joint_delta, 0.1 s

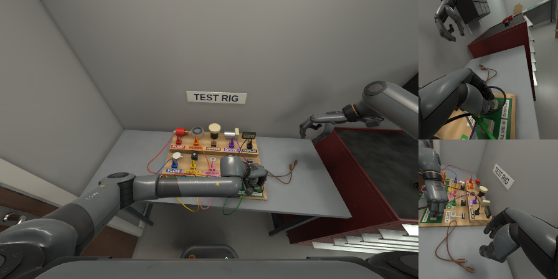R joints 26 85 -24 87 121 -73 -46, 528 -428 204, -16 13 -98, 63 77 0, 27, tips 17 25 123, 26 69 125, 6 69 125, -13 40 67. L joints 43 19 -78 103 29 -45 40, 387 -213 53, -12 -22 -97, -50 86 -13, 1, tips 16 -39 123, 24 -55 125, 6 -58 125, -14 -43 56. Torso joints 750. Base. Head 0 49. Camera 128 0 643, 66 0 -75, 0 -100 0

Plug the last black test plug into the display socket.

R507489495490492498498498t500501500i500498500m500498500r500500500 L500499500499501502500499t504478491i499513494m500513493r500500500 B500500500
